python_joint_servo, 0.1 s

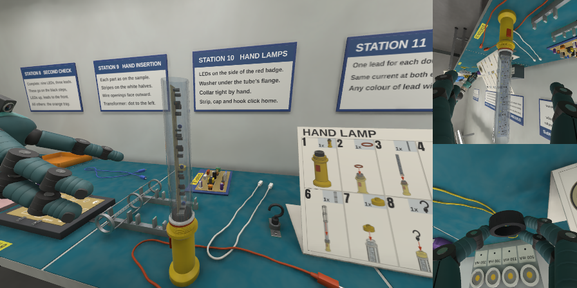R joints 28 118 -62 106 76 -19 -34, 355 -649 99, 44 -26 -86, 50 87 0, 42, tips 0 -28 145, 12 34 147, -12 29 147. L joints 68 95 -73 129 -35 21 24, 397 155 209, 28 -82 -50, 95 32 0, 126, tips 0 75 146, 12 -74 147, -12 -74 147. Torso joints 476. Base. Camera 201 -1 284, 98 -1 -20, -1 -100 0
right.servo_j([0.481, 2.067, -1.088, 1.842, 1.332, -0.340, -0.588])
right.gripper.move(0.042)
right.move_thumb(0.000, -0.028, 0.145)
right.move_index(0.012, 0.034, 0.147)
right.move_middle(-0.012, 0.029, 0.147)
left.servo_j([1.189, 1.664, -1.273, 2.243, -0.613, 0.371, 0.413])
left.gripper.move(0.126)
left.move_thumb(0.000, 0.075, 0.146)
left.move_index(0.012, -0.074, 0.147)
left.move_middle(-0.012, -0.074, 0.147)
torso.move(0.476)
base.move(0.000, 0.000, 0.000)

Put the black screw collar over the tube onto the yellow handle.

right.servo_j([0.472, 2.047, -1.136, 1.846, 1.126, -0.273, -0.394])
right.gripper.move(0.028)
right.move_thumb(0.000, -0.012, 0.140)
right.move_index(0.012, 0.022, 0.145)
right.move_middle(-0.012, 0.013, 0.142)
left.move_thumb(0.000, 0.074, 0.146)
